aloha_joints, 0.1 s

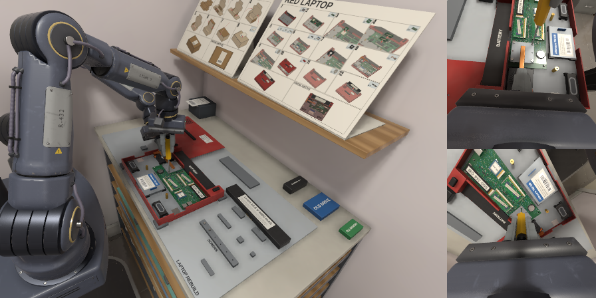R joints -65 46 -44 92 14 62 145, 424 22 139, 0 1 -100, -82 57 0, 16. L joints 41 45 42 106 -5 41 -93, 449 113 49, 0 -71 -70, -100 -1 0, 0. Torso joints 457. Base. Camera 134 -632 620, 53 64 -55, 81 -58 10
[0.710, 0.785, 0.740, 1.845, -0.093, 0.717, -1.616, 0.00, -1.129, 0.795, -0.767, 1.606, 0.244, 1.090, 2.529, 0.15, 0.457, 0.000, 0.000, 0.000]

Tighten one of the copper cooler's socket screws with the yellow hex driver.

[0.706, 0.791, 0.735, 1.846, -0.097, 0.709, -1.614, 0.00, -1.230, 0.889, -0.955, 1.604, 0.413, 1.135, 2.906, 0.00, 0.458, 0.000, 0.000, 0.000]
